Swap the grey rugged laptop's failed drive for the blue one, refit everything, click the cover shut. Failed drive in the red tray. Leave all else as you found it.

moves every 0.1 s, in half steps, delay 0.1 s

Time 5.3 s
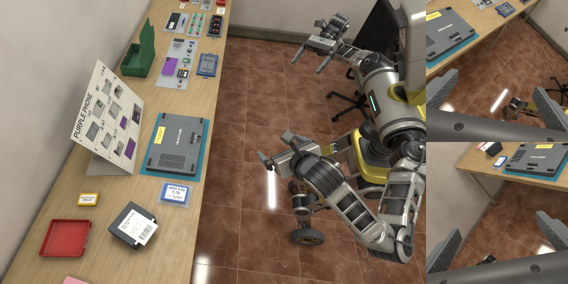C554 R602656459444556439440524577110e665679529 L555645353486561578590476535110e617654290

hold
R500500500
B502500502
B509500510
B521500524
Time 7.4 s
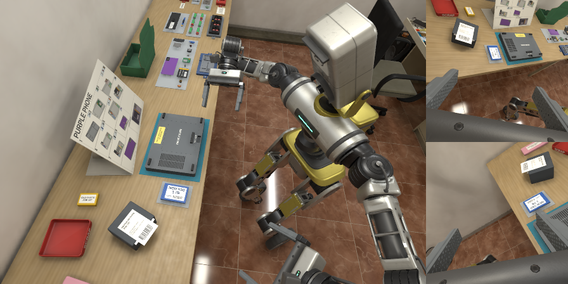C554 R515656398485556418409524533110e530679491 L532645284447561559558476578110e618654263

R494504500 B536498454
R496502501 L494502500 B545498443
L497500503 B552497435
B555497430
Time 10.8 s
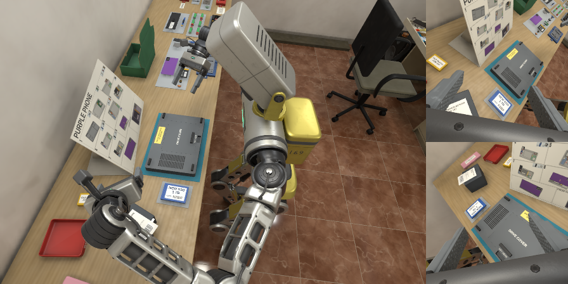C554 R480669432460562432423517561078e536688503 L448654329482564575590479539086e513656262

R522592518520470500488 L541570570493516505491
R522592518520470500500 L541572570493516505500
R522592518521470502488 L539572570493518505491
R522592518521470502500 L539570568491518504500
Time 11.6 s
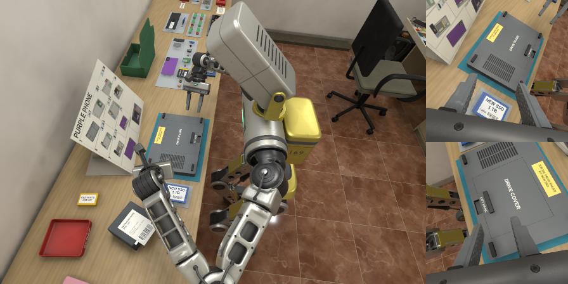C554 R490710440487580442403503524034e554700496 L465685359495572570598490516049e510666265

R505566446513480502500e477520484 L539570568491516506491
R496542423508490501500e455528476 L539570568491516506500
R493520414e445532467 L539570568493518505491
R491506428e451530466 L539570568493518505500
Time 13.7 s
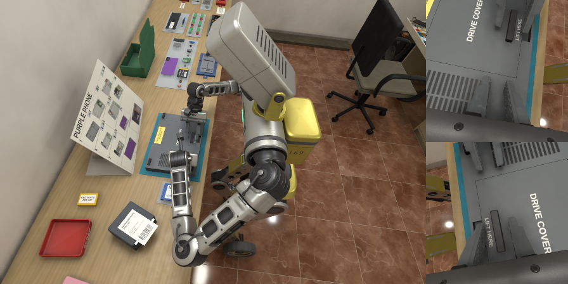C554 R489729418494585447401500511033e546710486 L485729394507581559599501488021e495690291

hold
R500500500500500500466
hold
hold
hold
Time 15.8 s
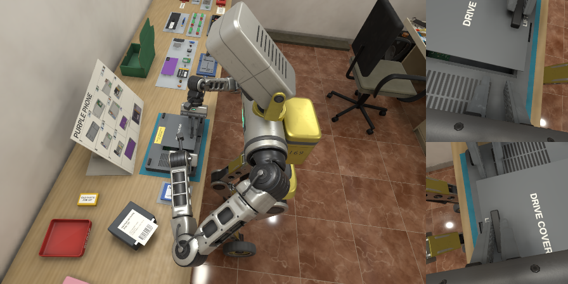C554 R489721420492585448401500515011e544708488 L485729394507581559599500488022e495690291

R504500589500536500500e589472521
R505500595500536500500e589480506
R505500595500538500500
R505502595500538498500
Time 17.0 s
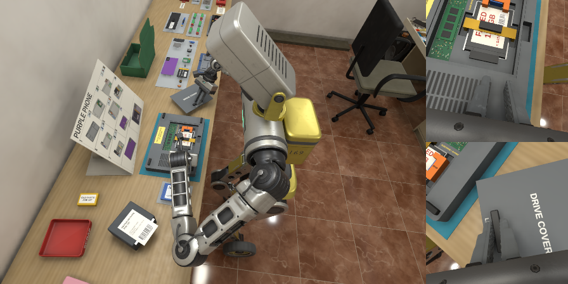C554 R493730474459584465436501577011e583703482 L485729394507581559599500488021e495690291

R500522502
R498512500
R498508500500500500523
hold
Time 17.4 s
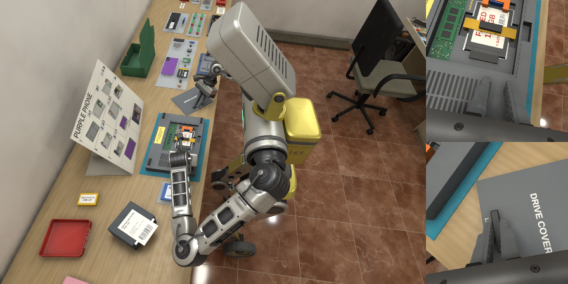C554 R493736475459585467438501578011e584704480 L485729394507581559599500488022e495690291

hold
hold
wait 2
R500486500e496502501 L500492500
R500470498500498500500e491500506 L500476502
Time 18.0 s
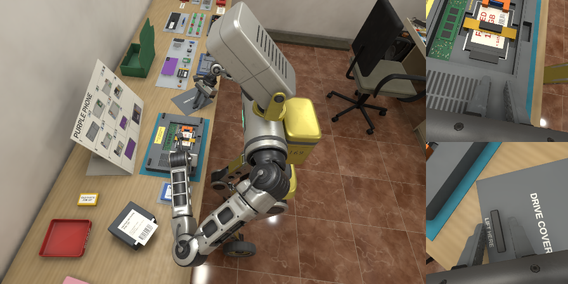C554 R493736475459585467438501578034e584704480 L485729394507581559599500488022e495690291

R496456487500490500500 L497458517
R493448473498480500500 L494454536500500502516
R489448463498472500500 L491470565
R486452456500468500496 L487488588500500500526
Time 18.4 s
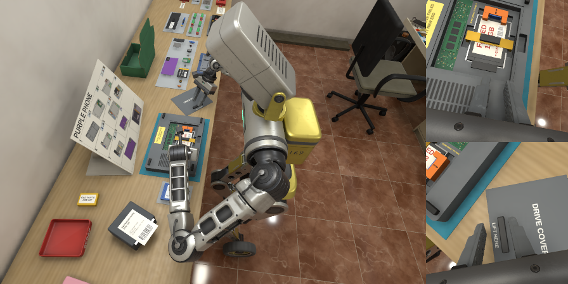C554 R492728472462585463432501573034e581703484 L484722397506581558599501488027e491688295

R486468454500466500500 L484498594
R488486453498464500495 L487502586
R488496453498464500500 L492516558
R488500453498466500497 L495528531
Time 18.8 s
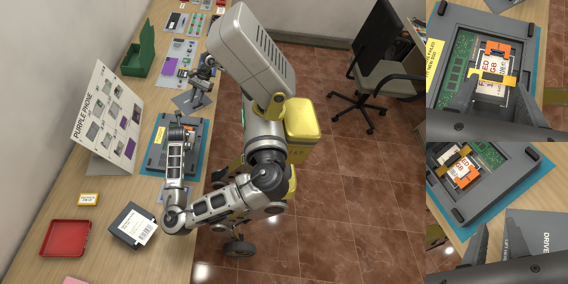C554 R489720462472585455416501554027e571700492 L482721416507581558599500488053e484689314

R486500454498466502500 L498522511500498500500
R488500453498466502497
R488500457500466502500
R489502459500470500500
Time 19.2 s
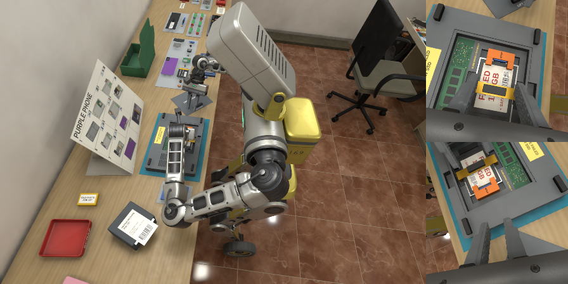C554 R486720452484584448405501530021e561697497 L481724421506581558599501489053e484690318

R491510471498478500500
R495518483498486500500
R498514490500492500500
hold
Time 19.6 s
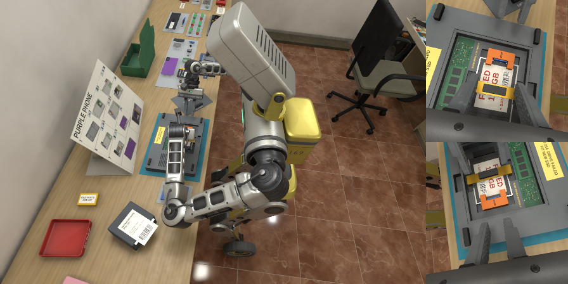C554 R484723446493584446401501513021e553697499 L481725420506581558599501489053e484690317

hold
hold
R500514502 L500514500
R500526502500500502500 L500526502
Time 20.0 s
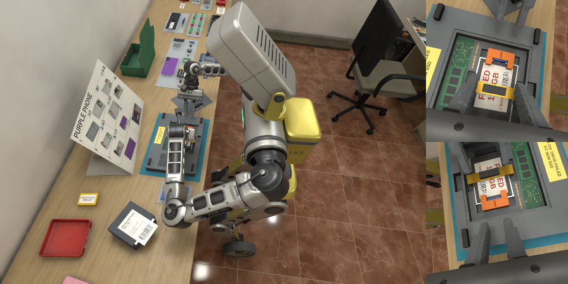C554 R484723445494584446401500511021e552697499 L481725420506581558599501489053e484690317

R500524500 L500526502500502498500
R500518500 L500518500
R500516500e506510491 L500514500500500500500
R500514500 L500512500
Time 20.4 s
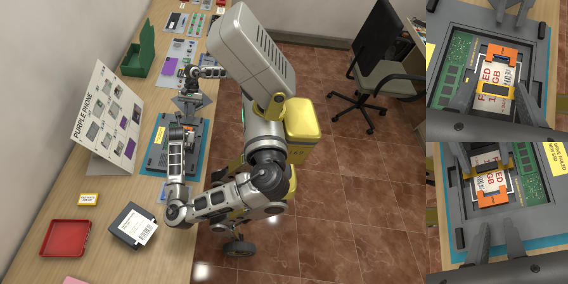C554 R484728446494584446401500511021e554698498 L481730421507581558599500488053e485692317

R500508500
L500502500
L500500500500500500475
hold
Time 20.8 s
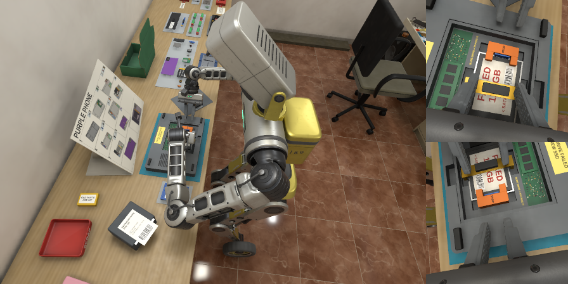C554 R484729446494584446401500511021e555699497 L481731421507581558599500488052e486693317

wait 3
L500496500
L500492500
L500486500
L500480500
L500470500
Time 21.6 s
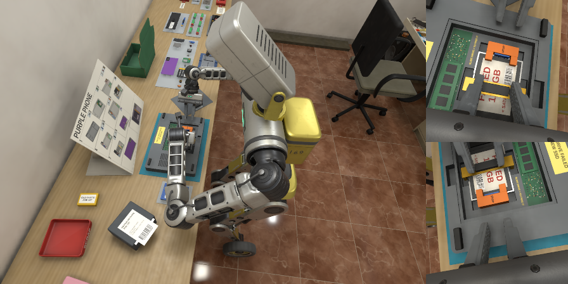C554 R484729446494584446401500511021e555699497 L481730421507581558599500488039e486693318

L500476498
L498474500
L500472500
L500482500
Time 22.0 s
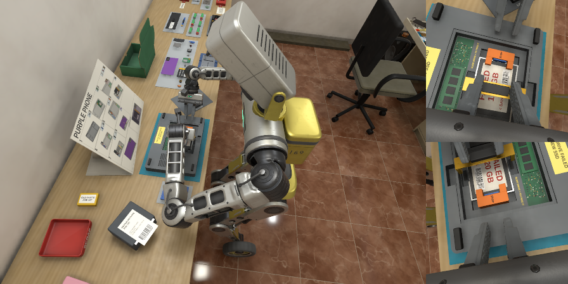C554 R484729446494584446401500511021e555699497 L481724421507581558599500488039e484690318

hold
hold
hold
R500490500 L498492478
R500476498 L495486450
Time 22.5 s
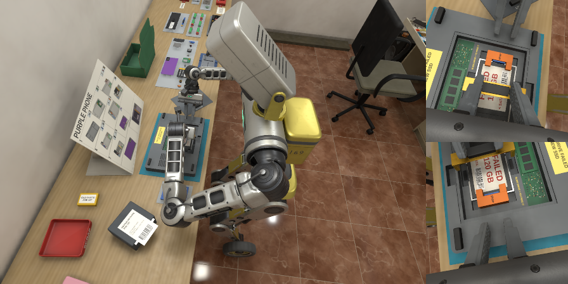C554 R484729446494584446401500511021e555699497 L481722420507581558599500488039e484689318

R498462486 L490488423
R497458472502500500540 L490496408
R495472452504500499540 L489500404502500500500
R493492438504500499538 L490502410
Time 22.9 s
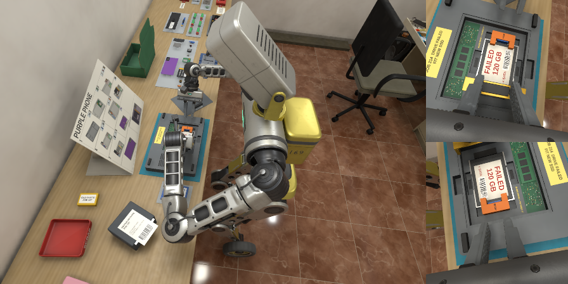C554 R484723443494584447401500512026e551698498 L479720406507581558599500488039e487687303

R494512452 L493512436
R496522476 L495522462
R499518494 L499524484
L499518496
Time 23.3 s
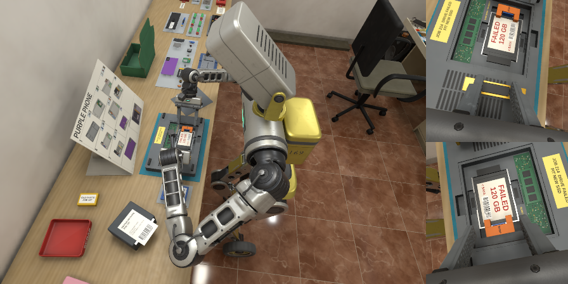C554 R482724433494585448401500512064e545701495 L478723391507580559599500488039e493686290

R500502500 L500512500
L500508502500500500515
L500504500
hold
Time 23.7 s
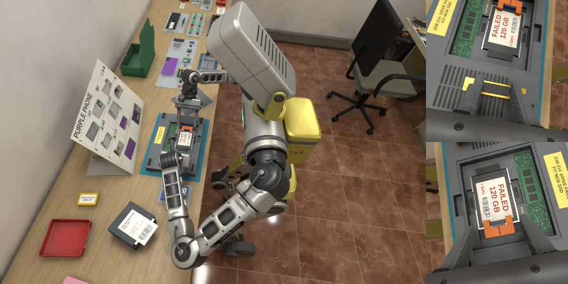C554 R482725433494585448401500512064e545701495 L478725391507581559599500488044e494687289

hold
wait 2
R500512500
R500526500
R500528500
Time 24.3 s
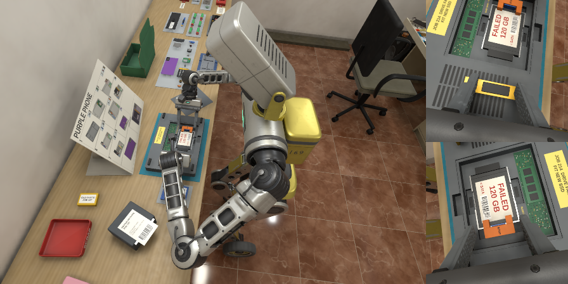C554 R483727433494585448401500511064e546701495 L478726391507581559599500488054e494687289

R500522500
R500516500e507510493
R500512500
R500508500
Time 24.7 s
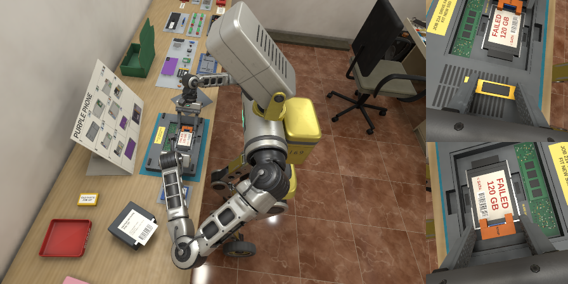C554 R482731433494585448401500512064e548703494 L478726391507581559599500488054e494687289

hold
hold
R500500500500500500479
hold
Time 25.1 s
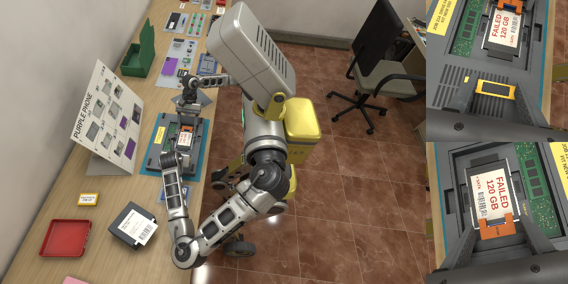C554 R483732433494585448401500512064e548703493 L478726391507581559599500488054e494687289

hold
hold
R500498500 L500500500
R500488500500500500492 L500490500
R500478500 L501480504500500500505
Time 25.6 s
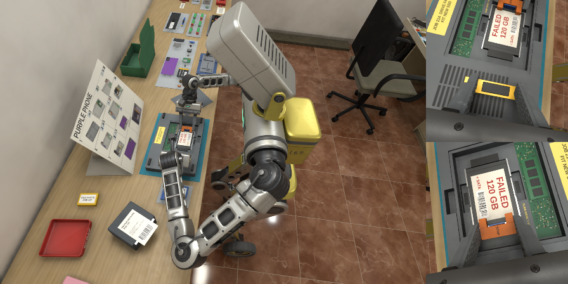C554 R483731433494585448401500512049e548703493 L478725391507581559599500488054e494687289

R500470500 L502476524
R500468502 L505478550500500500512
R501476516 L507488576
R504486534 L510498592498500500509
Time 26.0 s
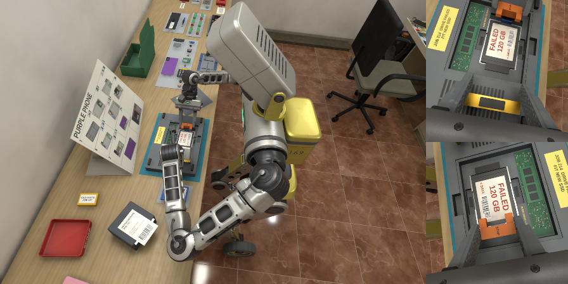C554 R483725433494585448401500512049e546702495 L478721398507581559599500488068e491687294

R507496550 L511500598
R508502555 L510502590
R507504548e528488509 L507516562
R504504532 L504528532500500500500
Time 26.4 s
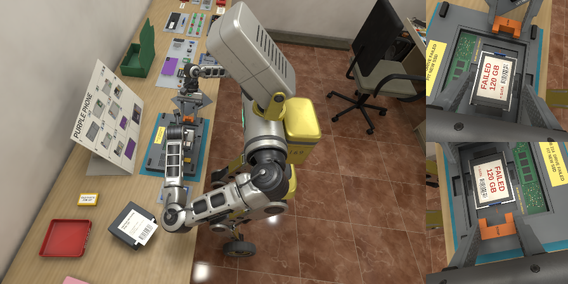C554 R484724444494585448401500512049e551697499 L481721418507581558599500488077e484689313

R501508516 L502522510
R499514506
R500514500
R500508500502502500515
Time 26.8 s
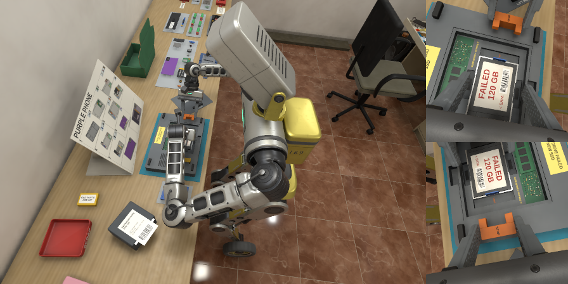C554 R484726447494585448401500512049e554696499 L481725420507581558599500488077e485691317

R500502500
R500500500500500500500
hold
R500500500
hold
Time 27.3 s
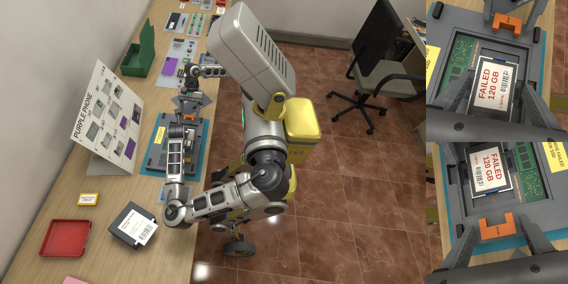C554 R484727447494586449401500512064e554697499 L481725420507581558599500488077e485691317

hold
L500514500
L500528500
L500534498
L500530500
L500522500
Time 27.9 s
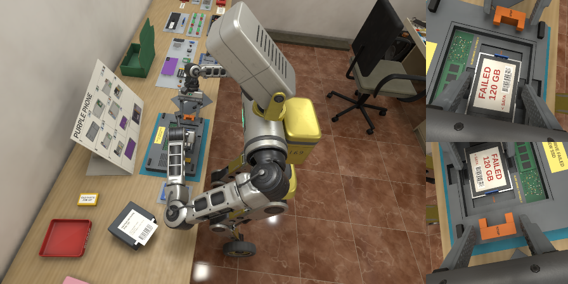C554 R484727447494586449401500512064e554697499 L481730420507581558599500488077e486693317

L500514500
hold
L500502500
L500500500500498500487
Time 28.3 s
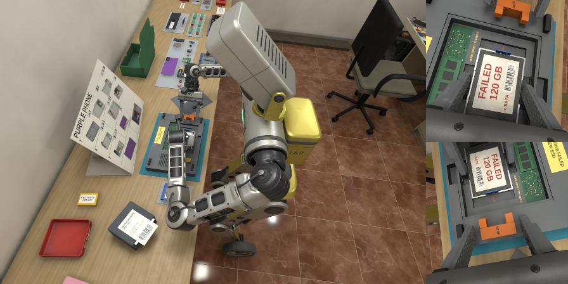C554 R484727447494586449401500512064e554697499 L481733420507581558599500488077e487694317

hold
L502500500500500500500
L500500500
hold
L501500506500500500492
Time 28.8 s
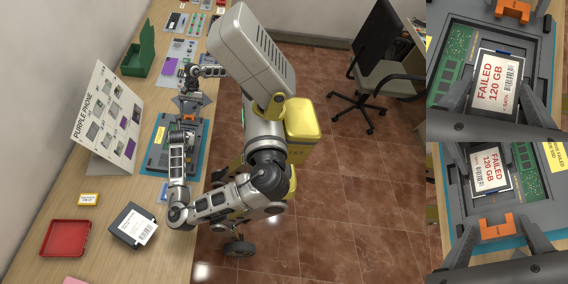C554 R484727447494586449401500512064e554697499 L481733420507581558599500489069e487694317

L500500510
L501500514
L503500516
L502500514
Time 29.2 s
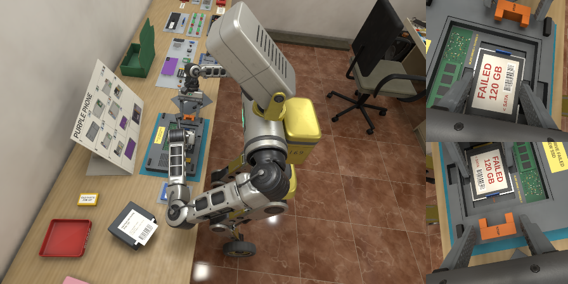C554 R484727447494586449401500512064e554697499 L481733422507581558599500489069e487694318

hold
L500496502
L500488502
L500478502
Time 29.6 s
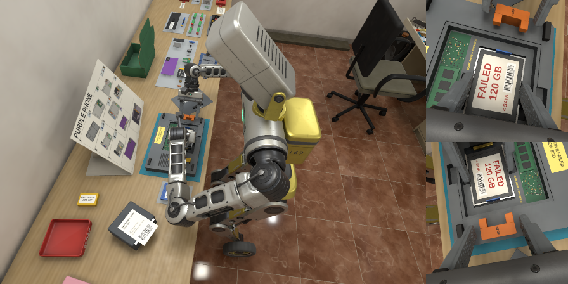C554 R484727447494586449401500512064e554697499 L481733423507581558599500489069e486694320

L500468500
L500452500
L500444500
L500462500
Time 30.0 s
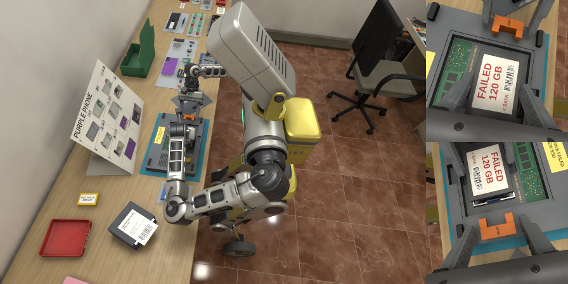C554 R484727447494586449401500512064e554697499 L481726423507581558599500489069e485691320

hold
hold
hold
R500488500 L497484474
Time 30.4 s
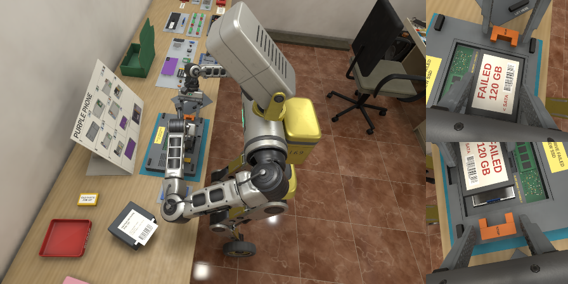C554 R484727447494586449401500512064e554697499 L481721424507581558599500489069e483689321

R500472498 L494466446
R498454488500506500500 L489450425
R498442476500512500500 L485446415
R494424467498516500500 L476450409500494500500
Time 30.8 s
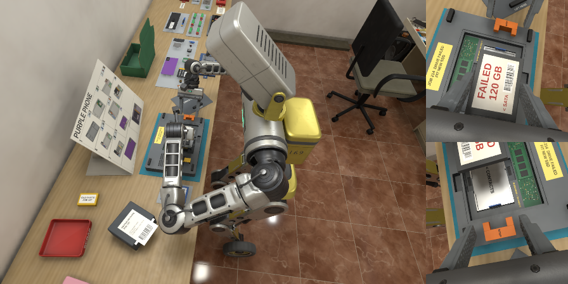C554 R484720445492586449401500515064e552695500 L480713411506581558599500489069e483686312

R493412461498518500500 L461458407500486500500
R494406456500520500500e436482505 L444472413500480500500
R494404456500520500500e425478503 L430484417500474498500
R493404459498520500500e415470501 L421494421500468498500
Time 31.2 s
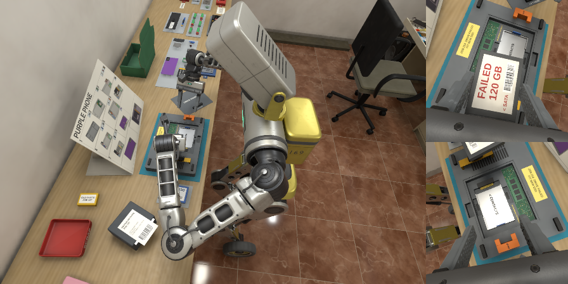C554 R483701437485585450404499529064e542692502 L470705392500581559600500500069e487680294

R493404459498520500500e408464494 L417498423500466500500e527482448
R492404457498520500500e398458484 L415500424500466502500
R492404455498522500500e391452473 L415500422500466502500
R491408451498524500500 L418502425500466500500
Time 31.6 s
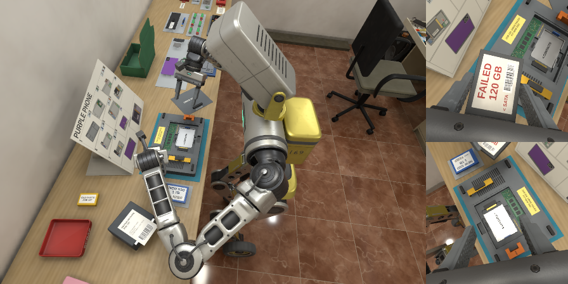C554 R481680428477585453410499543064e522684500 L452705375485581557597500525069e493677283

R488414445498528502503e397428460 L418500427498466500500
R489428437496532503500e416408464 L418500425498466500500
R487440429496534503505e431394466 L417500421500466500500
R487458427496536503500e444394459 L417500421500464500500
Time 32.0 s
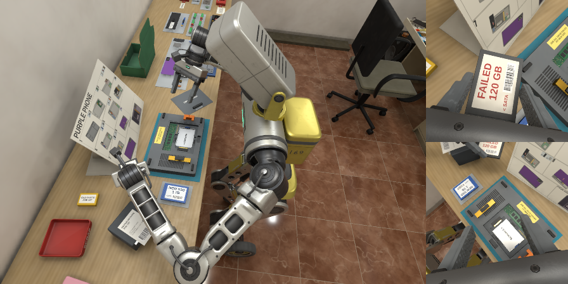C554 R479663415466584458421499561072e500668492 L434705359472581551587500549069e497675278

R487474427498538502504e450404450 L417498421500464502500e500494498
R489486427496538501500e457410443 L417498421500466502500e496492501
R489494425496536501504e464414435 L417502421500466500500e491488504
R489498427498536502500e473414430 L417500423500466500500e488488510
